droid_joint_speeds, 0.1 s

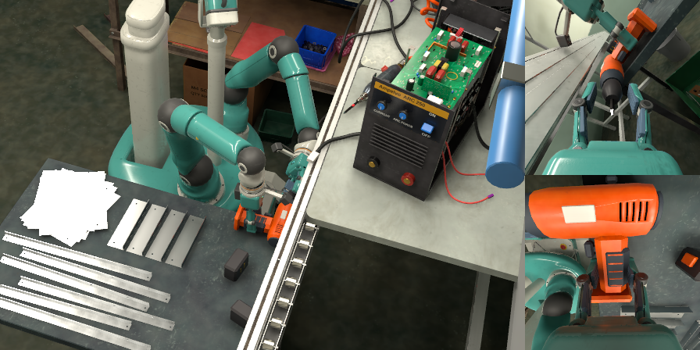R joints 24 -10 91 -16 87 -25, 310 -436 711, 9 -1 -100, -1 -100 0, 42. L joints -43 41 103 114 49 -24, 382 -312 708, -1 -100 0, -50 1 -86, 52. Torso joints 66. Camera 581 -1707 2342, -13 66 -74, 96 27 6

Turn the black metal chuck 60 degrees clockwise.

[0.00, 0.00, 0.00, 0.00, 0.00, 0.00, 0.67, 0.00, 0.02, -0.02, 0.01, 0.00, -0.01, 0.88, 0.000]
